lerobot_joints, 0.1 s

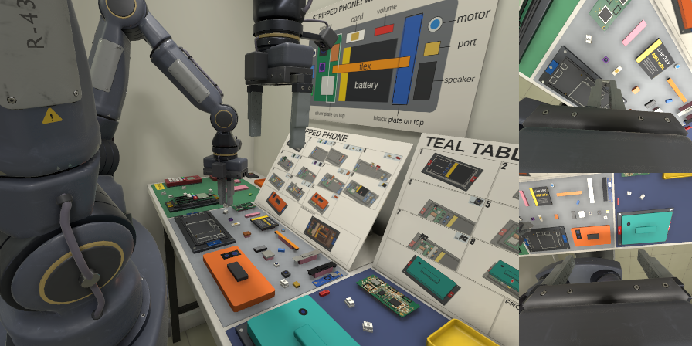R joints -20 1 7 100 -18 89 29, 339 -166 295, 0 0 -100, 0 -100 0, 110. L joints -39 27 -24 118 -12 43 65, 376 117 74, 0 -1 -100, 63 -77 1, 12. Torso joints 458. Base. Camera 114 -512 348, 48 83 -28, 87 -50 3
{"right_j1.pos": -20.2, "right_j2.pos": 0.8, "right_j3.pos": 6.7, "right_j4.pos": 100.0, "right_j5.pos": -17.8, "right_j6.pos": 88.7, "right_j7.pos": 28.7, "right_grip.pos": 100, "left_j1.pos": -38.8, "left_j2.pos": 27.1, "left_j3.pos": -24.0, "left_j4.pos": 117.9, "left_j5.pos": -11.9, "left_j6.pos": 43.1, "left_j7.pos": 65.0, "left_grip.pos": 10, "t1.pos": 458.5, "forward.pos": 0.0, "left.pos": 0.0, "turn_left.pos": 0.0}

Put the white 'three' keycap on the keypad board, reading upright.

{"right_j1.pos": -20.2, "right_j2.pos": 0.8, "right_j3.pos": 6.7, "right_j4.pos": 99.9, "right_j5.pos": -17.9, "right_j6.pos": 88.8, "right_j7.pos": 28.8, "right_grip.pos": 100, "left_j1.pos": -30.2, "left_j2.pos": 19.7, "left_j3.pos": -24.0, "left_j4.pos": 123.1, "left_j5.pos": -18.0, "left_j6.pos": 42.7, "left_j7.pos": 45.4, "left_grip.pos": 8, "t1.pos": 458.5, "forward.pos": 0.0, "left.pos": 0.0, "turn_left.pos": 0.0}
